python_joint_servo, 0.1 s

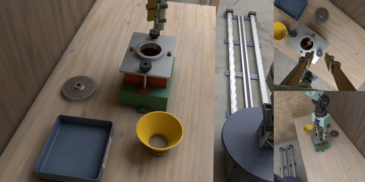R joints -17 27 119 0 35 168, 639 189 1052, 0 0 -100, 48 -88 0, 52. Torso joints 164. Camera 544 1009 1555, 13 -69 -72, -98 -19 1
arm.servo_j([-0.298, 0.468, 2.070, 0.007, 0.602, 2.936])
arm.gripper.move(0.052)
torso.move(0.164)

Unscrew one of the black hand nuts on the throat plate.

arm.servo_j([-0.301, 0.478, 2.073, -0.002, 0.590, 2.945])
